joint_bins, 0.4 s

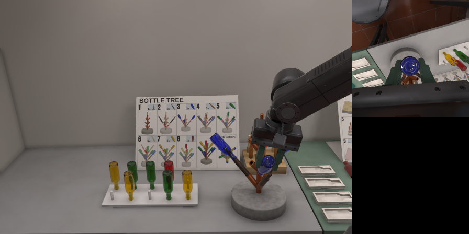R joints -15 2 125 -14 41 -96, 356 -20 263, 25 -9 -96, 83 53 17, 32. Torso joints 491. Base. Camera -10 685 712, 64 -67 -37, -73 -68 -5

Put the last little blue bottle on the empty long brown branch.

136 117 136 129 132 115 0 128 128 128 128
